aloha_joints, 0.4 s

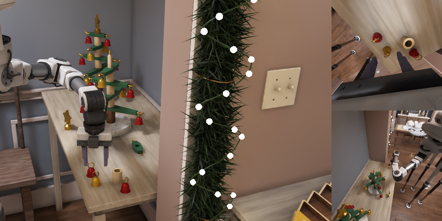R joints -29 76 102 140 108 94 -156, 455 -209 85, 0 0 -100, 69 -73 0, 56. Torso joints 671. Base. Camera -274 -1118 800, 70 59 -41, 66 -75 4
[-0.502, 1.324, 1.776, 2.450, 1.886, 1.632, -2.719, 0.51, 0.671, 0.000, 0.000, 0.000]

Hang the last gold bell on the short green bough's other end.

[-0.477, 1.310, 1.787, 2.451, 1.902, 1.635, -2.763, 0.51, 0.671, 0.000, 0.000, 0.000]
